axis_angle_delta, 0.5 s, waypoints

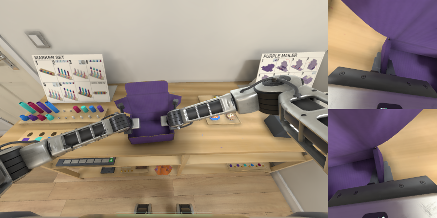R 478 -35 825, 52 6 -85, 11 -99 0, 9. L 455 174 826, 52 5 -85, 10 -99 0, 9. Base. Head 0 49. Camera 118 0 1341, 66 0 -75, 0 -100 0

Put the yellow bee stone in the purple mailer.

right position: -0.5 0.0 4.8; rotation: 0.15 -0.46 -0.87 0.9; gripper: 2.6
left position: -0.3 -0.1 2.1; rotation: 0.12 -0.29 -0.95 1.2; gripper: 2.5
base: 0.0 0.0 0.0
